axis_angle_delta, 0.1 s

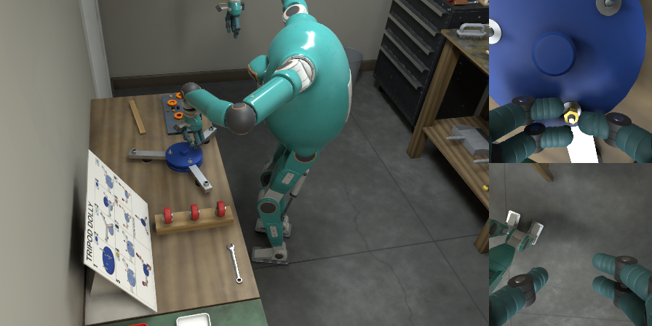R 307 -310 210, 0 0 -100, 47 -88 0, 40, tips 0 -29 145, 12 28 146, -12 28 146. L 366 319 40, 0 0 -100, 78 -62 0, 7, tips 0 15 130, 12 -13 131, -12 -5 128. Base. Camera 46 1694 1187, 6 -75 -66, -99 -13 5

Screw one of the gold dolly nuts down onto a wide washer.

right position: 0.0 0.0 0.0; gripper: 3.9; thumb: 0.0 0.0 0.0; index: 0.0 0.0 0.0; middle: 0.0 0.1 0.0
left position: 0.2 -0.2 0.0; rotation: 0.01 0.01 1.00 28.6; gripper: 0.9; thumb: 0.0 0.1 0.0; index: 0.0 -0.1 0.0; middle: 0.0 -0.3 0.1
base: 0.0 0.0 0.0
